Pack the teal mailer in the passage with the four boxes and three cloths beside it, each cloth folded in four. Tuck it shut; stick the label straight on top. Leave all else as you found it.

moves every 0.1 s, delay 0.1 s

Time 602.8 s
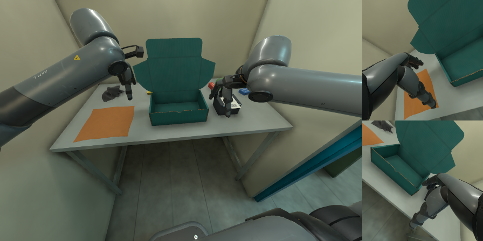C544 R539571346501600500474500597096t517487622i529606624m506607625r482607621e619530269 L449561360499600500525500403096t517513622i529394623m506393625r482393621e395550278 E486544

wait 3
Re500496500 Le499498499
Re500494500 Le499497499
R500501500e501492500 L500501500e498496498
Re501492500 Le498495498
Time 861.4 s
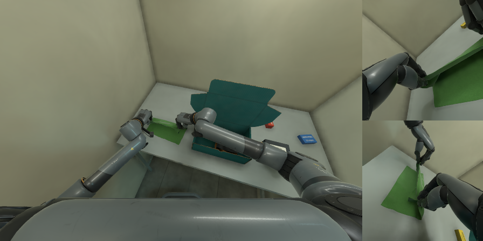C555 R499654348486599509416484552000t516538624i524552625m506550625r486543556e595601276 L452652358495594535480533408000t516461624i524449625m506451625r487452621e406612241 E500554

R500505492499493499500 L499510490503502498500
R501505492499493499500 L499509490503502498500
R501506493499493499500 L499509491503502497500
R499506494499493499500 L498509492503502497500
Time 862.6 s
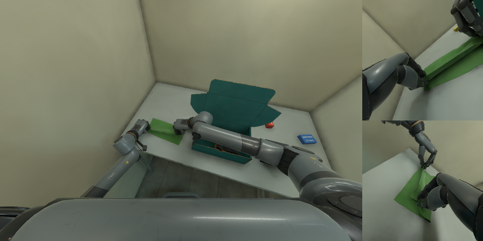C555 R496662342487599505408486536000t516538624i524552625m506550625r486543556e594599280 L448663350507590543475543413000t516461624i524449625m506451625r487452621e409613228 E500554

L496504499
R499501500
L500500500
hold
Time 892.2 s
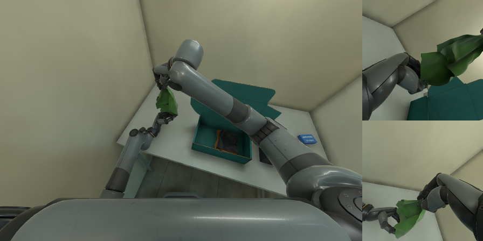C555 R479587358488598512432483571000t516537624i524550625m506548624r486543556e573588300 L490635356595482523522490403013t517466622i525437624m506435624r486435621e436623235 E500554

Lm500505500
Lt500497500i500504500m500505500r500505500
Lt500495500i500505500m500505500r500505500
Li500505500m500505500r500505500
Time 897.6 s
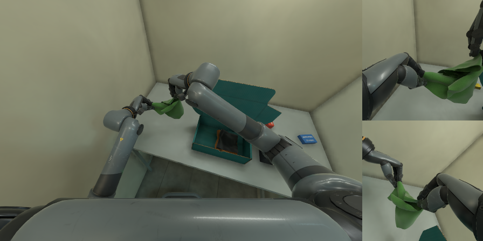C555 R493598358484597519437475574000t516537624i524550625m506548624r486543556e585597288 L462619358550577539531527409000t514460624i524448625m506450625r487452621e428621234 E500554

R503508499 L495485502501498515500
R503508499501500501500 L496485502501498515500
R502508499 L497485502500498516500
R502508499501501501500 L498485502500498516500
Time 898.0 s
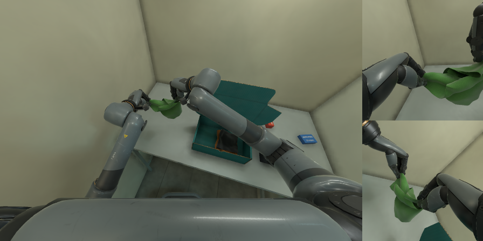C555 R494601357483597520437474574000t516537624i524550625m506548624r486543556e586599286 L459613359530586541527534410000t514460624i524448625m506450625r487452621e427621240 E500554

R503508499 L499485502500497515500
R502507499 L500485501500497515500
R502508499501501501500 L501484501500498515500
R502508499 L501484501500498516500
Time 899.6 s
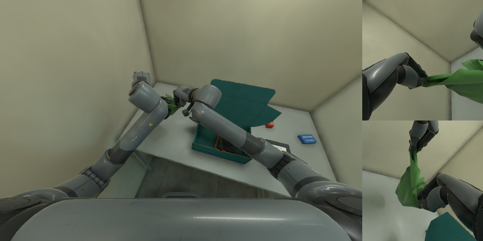C555 R497611356481595524441469575000t516537624i524550625m506548624r486543556e589604277 L458593361464584542509547412000t514460624i524448625m506450625r487452621e425614267 E500554

hold
hold
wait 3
Rt502517494i499491496m500494496
Rt501507497i500500499m500503499r500498503
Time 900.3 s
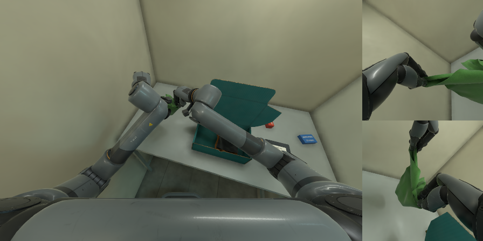C555 R497611356481595524441470575000t516537624i524550625m506548624r486543556e589604277 L457593361464584542509547412000t514460624i524448625m506450625r487452621e425614267 E500554

Rt501492500i501513502m500516501r500499505
Rt500484500i502520500m500522501r500498507
Rt500482501i502519500
Rt500489500i501512499m500511500r500499505
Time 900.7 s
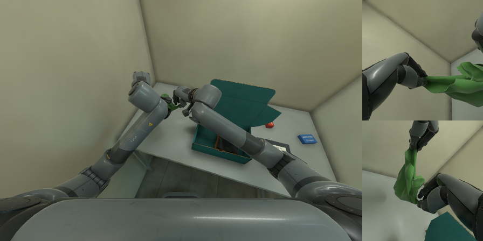C555 R497612356482595524441470575012t517532623i525561626m506562625r487542561e589604277 L457593361464584542509547412000t514460624i524448625m506450625r487452621e425614267 E500554

Rm500504500r500499504
Ri500501500
hold
hold
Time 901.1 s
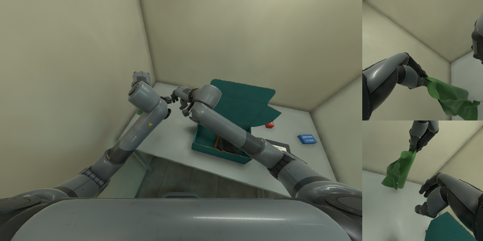C555 R497612356482595524441470575034t517522623i526573625m506572625r487540566e589604277 L457593361464584542509547412000t514460624i524448625m506450625r487452621e425614267 E500554

hold
hold
hold
hold
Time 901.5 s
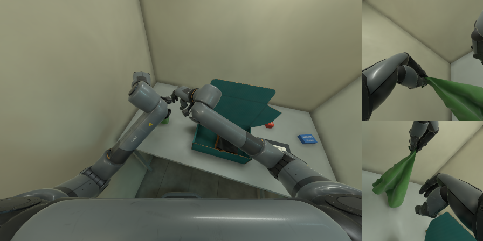C555 R497611356481595524441470575034t517521623i526572625m506572625r487540567e589604277 L457593361464584542509547412000t514460624i524448625m506450625r487452621e425614267 E500554

hold
hold
hold
R503500489502500502500
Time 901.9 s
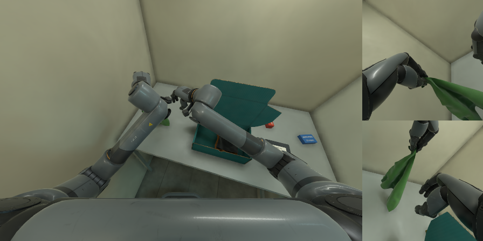C555 R497611356481595524441470575034t517521623i526572625m506572625r487540567e589604277 L457593361464584542509547412000t514460624i524448625m506450625r487452621e425614267 E500554

R506500479504500503500
R507500475504500503500
R506500475504500503500
R506501475504500503500
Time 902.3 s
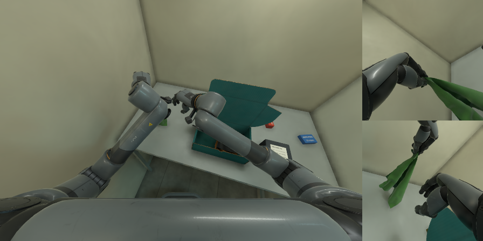C555 R499611350478593528442464573034t517521623i526572625m506572625r487540567e592607269 L457593361464584542509547412000t514460624i524448625m506450625r487452621e425614267 E500554

R506501477504499503500
R503500486
hold
R500500500 L500500500
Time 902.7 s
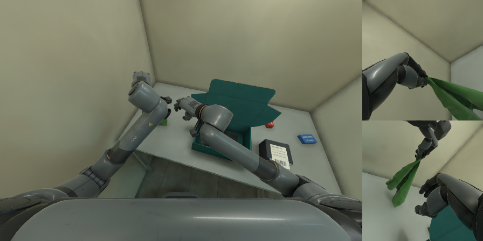C555 R501611341474591533443458571034t517521623i526572625m506572625r487540567e596609259 L457593361464584542509547412000t514460624i524448625m506450625r487452621e425614267 E500554

hold
hold
hold
hold
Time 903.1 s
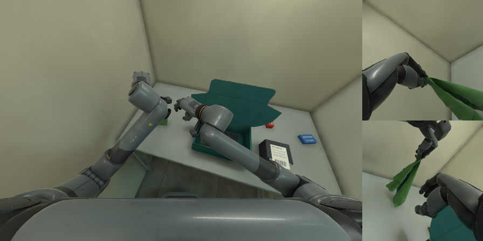C555 R501611341474591533443458571034t517521623i526572625m506572625r487540567e596609259 L457593361464584542509547412000t514460624i524448625m506450625r487452621e425614267 E500554

hold
hold
hold
hold
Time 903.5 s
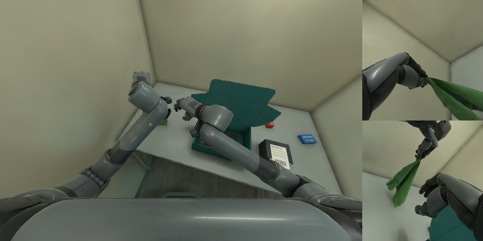C555 R501611341474591533443458571034t517521623i526572625m506572625r487540567e596609259 L457593361464584542509547412000t514460624i524448625m506450625r487452621e425614267 E500554

hold
hold
hold
hold
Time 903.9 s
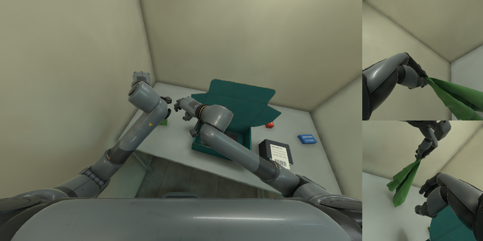C555 R501611341474591533443458571034t517521623i526572625m506572625r487540567e596609259 L457593361464584542509547412000t514460624i524448625m506450625r487452621e425614267 E500554

hold
hold
hold
hold
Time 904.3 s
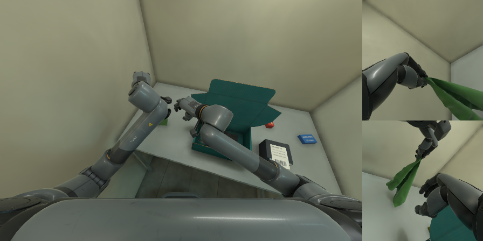C555 R501611341474591533443458571034t517521623i526572625m506572625r487540567e596609259 L457593361464584542509547412000t514460624i524448625m506450625r487452621e425614267 E500554

hold
hold
hold
hold
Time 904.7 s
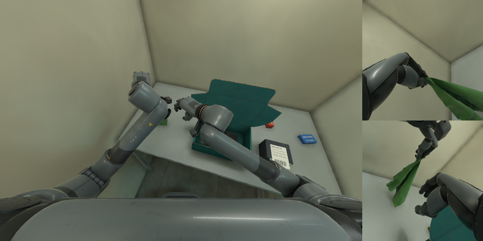C555 R501611341474591533443458571034t517521623i526572625m506572625r487540567e596609259 L457593361464584542509547412000t514460624i524448625m506450625r487452621e425614267 E500554

hold
hold
hold
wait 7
Le505502497
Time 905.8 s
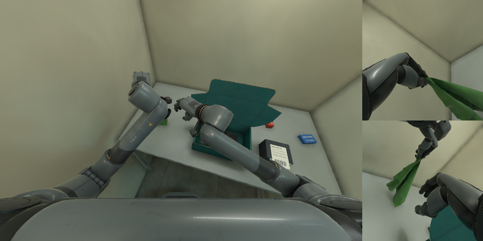C555 R501611341474591533443458571034t517521623i526572625m506572625r487540567e596609259 L457593361464584542509547412000t514460624i524448625m506450625r487452621e425614267 E500554

Le517508492
Le527511488
Le530511487
Le528508489
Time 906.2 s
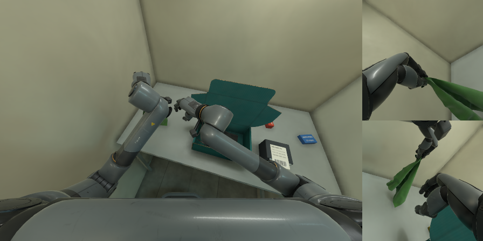C555 R501612341474591533443459571034t517521623i526572625m506572625r487540567e596609259 L457593361464584541509547412000t514460624i524448625m506450625r487452621e432617264 E500554

hold
hold
hold
hold
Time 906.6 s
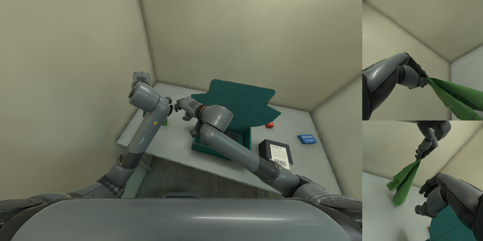C555 R501612341474591533443459571034t517521623i526572625m506572625r487540567e596609259 L457593361464584541509547412000t514460624i524448625m506450625r487452621e439619261 E500554

hold
hold
hold
hold
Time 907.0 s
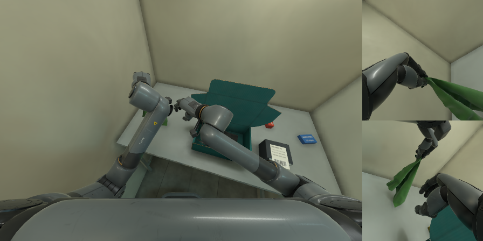C555 R501612341474591533443458571034t517521623i526572625m506572625r487540567e596609259 L457593361464584541509547412000t514460624i524448625m506450625r487452621e439619261 E500554

hold
hold
R501502501498501503500 L502497500497505502500e493497507
R502504501496502506500 L504495501494510504500e485493514
R503504502495502507500 L505494501492511506500e486492515
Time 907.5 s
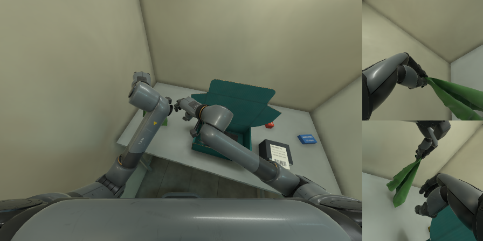C555 R501612341473591532444458572034t517521623i526572625m506572625r487540567e596609258 L458593361464584541506546411000t514460624i524448625m506450625r487452621e437619262 E500554

R503504502495503506500 L505494500493511506500e493493513
R503504502495503506500 L505494500493512505500e497496510
R502504501495502507500 L504494500494512505500e503498508
R502504501495502507500 L505494500495513505500e503497507
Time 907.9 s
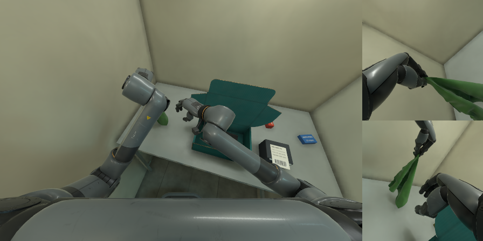C555 R502614342465590526451459577034t517521623i526572625m506572625r487540567e596610256 L460590361464585538487535407000t514460624i524448625m506450625r487452621e434616268 E500554

R503504501495502506500 L505494500495513505500
R502503501495502506500 L504495500496512505500
R502504502495502507500 L504495500497512505500
R502504502495502507500 L504495500497513505500
